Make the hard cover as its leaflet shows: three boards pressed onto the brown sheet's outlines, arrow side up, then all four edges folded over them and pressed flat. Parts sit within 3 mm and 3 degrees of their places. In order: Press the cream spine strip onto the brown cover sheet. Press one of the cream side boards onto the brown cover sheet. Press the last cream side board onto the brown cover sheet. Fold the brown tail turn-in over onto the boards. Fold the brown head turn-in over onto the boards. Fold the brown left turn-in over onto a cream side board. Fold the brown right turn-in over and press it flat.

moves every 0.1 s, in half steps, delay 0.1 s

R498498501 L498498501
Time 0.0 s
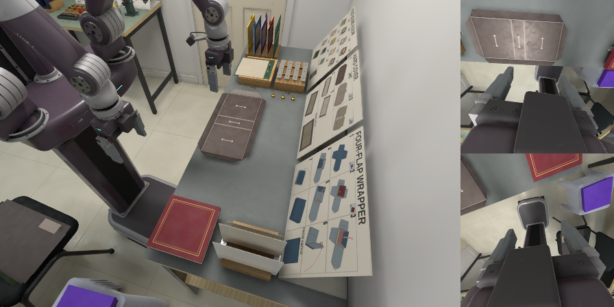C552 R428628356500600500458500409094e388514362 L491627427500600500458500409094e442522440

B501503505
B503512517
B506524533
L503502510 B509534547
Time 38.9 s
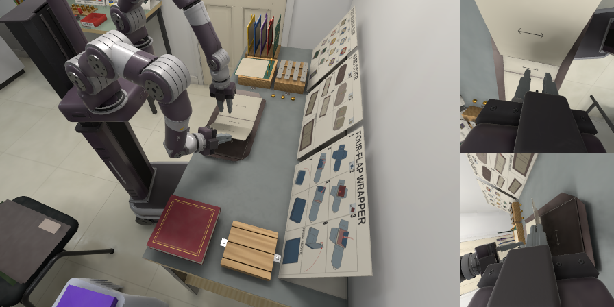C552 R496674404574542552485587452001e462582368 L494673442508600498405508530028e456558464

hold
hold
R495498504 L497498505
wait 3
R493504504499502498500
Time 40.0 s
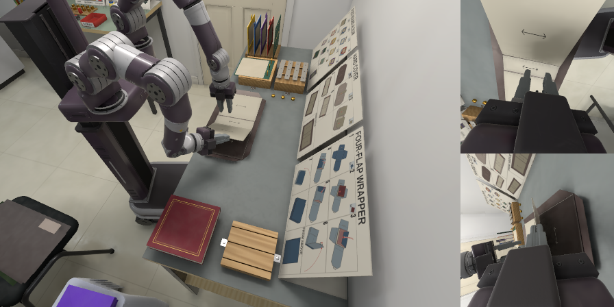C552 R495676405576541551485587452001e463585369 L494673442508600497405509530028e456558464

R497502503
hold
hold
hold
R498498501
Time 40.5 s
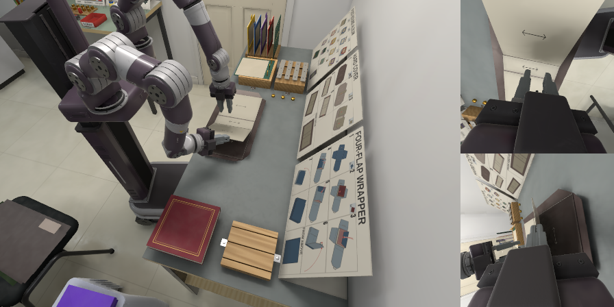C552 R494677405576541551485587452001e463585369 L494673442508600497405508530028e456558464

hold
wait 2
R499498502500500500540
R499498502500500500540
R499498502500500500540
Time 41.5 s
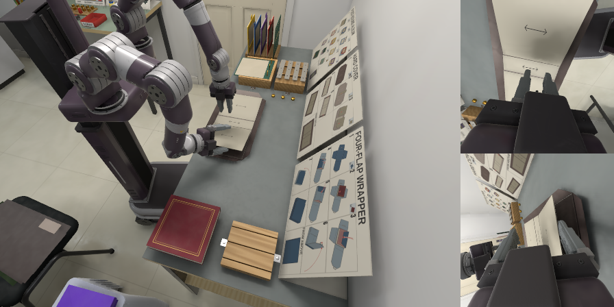C552 R495677405576541551485587453084e463585369 L494673442508600498405508530028e456558464

R497526497
R496532495
R494526495
R494514494
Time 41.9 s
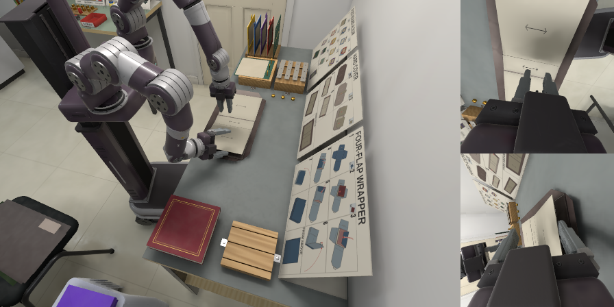C552 R494683404575541551485587453084e463592367 L494673442508600498405509530028e456558464

R495504489
R493498483
R491494478
R492480481496498501493
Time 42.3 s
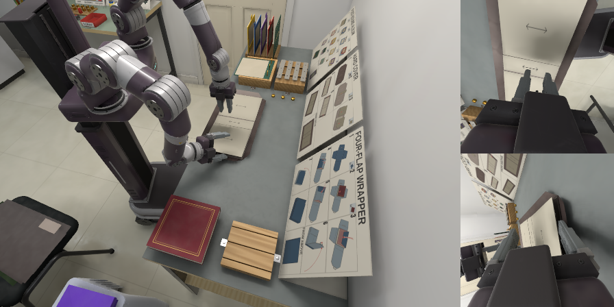C552 R493683400576541551485587453084e460592363 L494673442508600497405509530028e456558464

R493460492493498504500
R497454505489494512475
R498462515481490520500
R501476523476488524486
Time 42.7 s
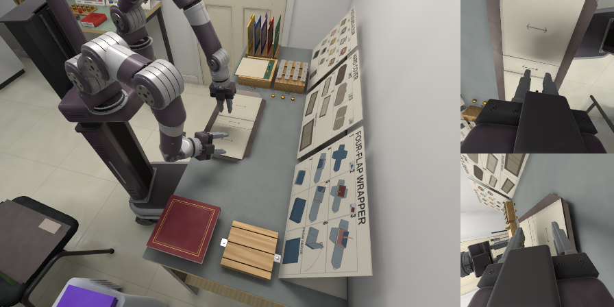C552 R492675400569552550479580444058e460576366 L494673442508600498405508530028e456558464

R501492529474486525500
R500508534475486527489
R500516535475486527500
R501522537474486525489
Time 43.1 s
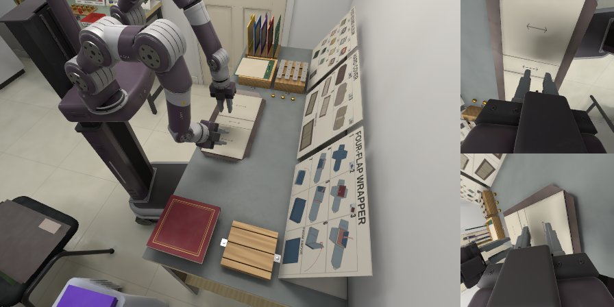C552 R493677407550575543472561426022e463565381 L494673442508600498405508530028e456558464

R499524538474486525500
R501524537475488527489
R500524535475488527500
R498524536474488525489
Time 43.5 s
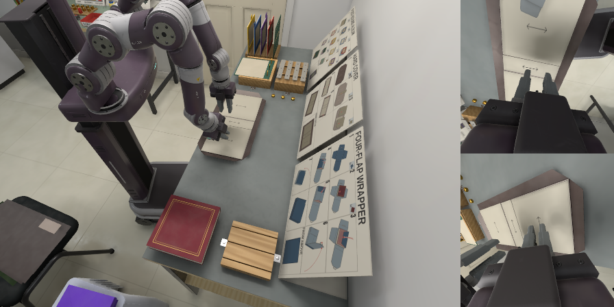C552 R493683414532589533470542415011e466562397 L494673442508600498405508530028e456558464

R498522536474488525500
R500516527481490518500
hold
R497500503499498502500
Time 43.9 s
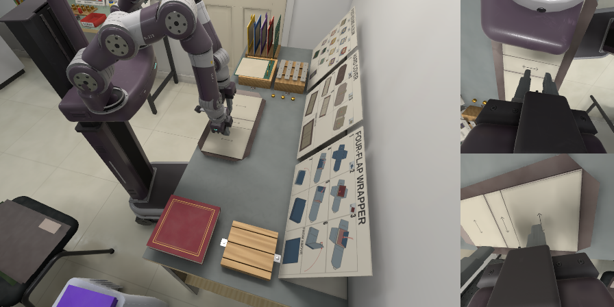C552 R494687420518596522471526408000e468563407 L494673442508600497405509530028e456558464

hold
hold
R498498501
hold
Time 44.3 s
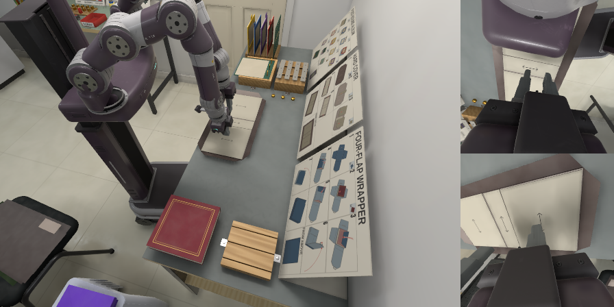C552 R493687420517596522471526408000e469563407 L494673442508600497405509530028e456558464

hold
R499518502 L483510513500500500495
R499538504499502498500 L465522528501500502486
R499536504 L450530540
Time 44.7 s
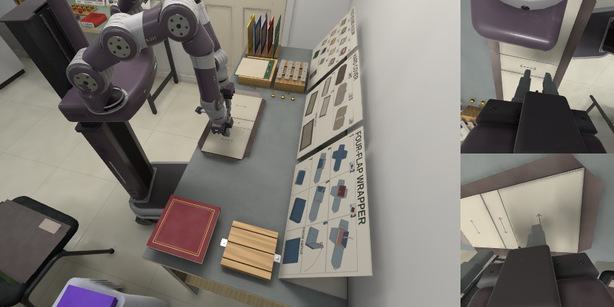C552 R494691420518596522471526408000e470567408 L491676445507600498405508530014e456559465

R499526502 L440536550501500504494
R499522502 L435538553
R498520501 L436538551501500504494
R498518501 L446532542501500504500
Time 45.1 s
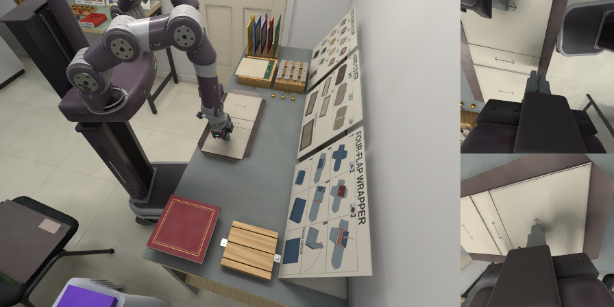C552 R494697420518596522471526408000e471572408 L477684456505600498405505530000e456561467

R501516502 L460524533501500504500
R501516502 L478512517
L494504506
hold
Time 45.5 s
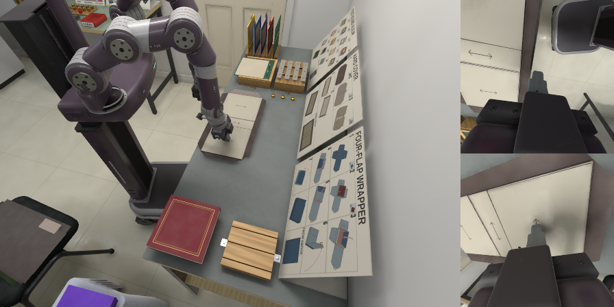C552 R494697420518596522471526408000e472573408 L471688460503600499405504530000e457563468

hold
hold
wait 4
L504500499
hold
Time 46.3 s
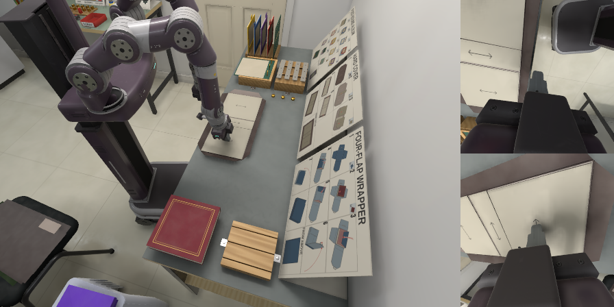C552 R494697420518596522471526408000e472573408 L472688460503600499405504530000e457563468

hold
hold
L501520502
L501540502
